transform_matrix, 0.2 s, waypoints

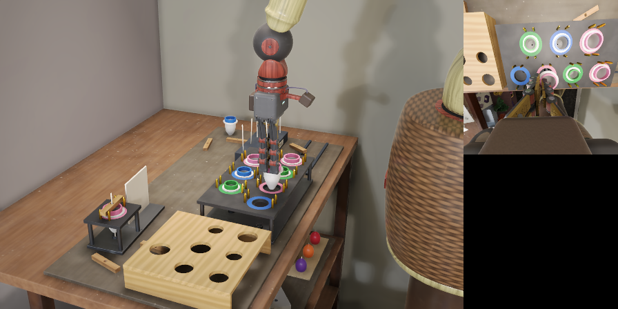R 451 82 148, -1 0 -100, 0 -100 0, 3. Base. Camera 89 1158 687, 36 -84 -41, -92 -39 0
matrix: 1.000 0.000 -0.006 0.451 0.000 -1.000 -0.001 0.082 -0.006 0.001 -1.000 0.148; gripper: 0.003
base: 0.000 0.000 0.000

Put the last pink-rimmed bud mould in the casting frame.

matrix: 1.000 0.000 -0.005 0.451 0.000 -1.000 -0.001 0.083 -0.005 0.001 -1.000 0.125; gripper: 0.000
